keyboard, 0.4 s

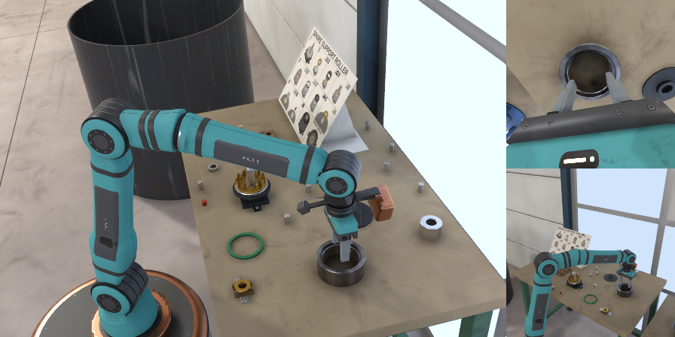R 116 989 1011, 0 100 0, -20 0 98, 55. Base. Camera 1063, -6 59 81, 100 10 0

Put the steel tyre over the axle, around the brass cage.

> f24
